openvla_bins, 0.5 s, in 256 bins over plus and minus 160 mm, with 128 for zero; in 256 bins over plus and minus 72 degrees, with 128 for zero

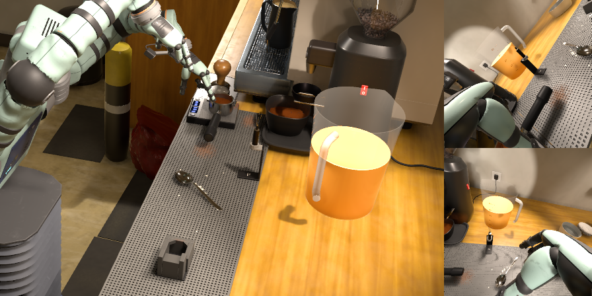R -105 -202 1592, 5 51 86, 74 56 -37, 61, tips 13 -11 103, 13 89 104, 5 36 62. L -63 -140 1899, 5 88 47, -85 -20 48, 60, tips 13 10 103, 13 -87 104, 5 -37 62. Camera 1050, 9 -83 -55

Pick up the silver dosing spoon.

162 149 134 174 178 170 192 128 128 128 128 128 128 128 128 128 128 128 128 128 128 128 189 128 128 128 128 128 128 128 128 128
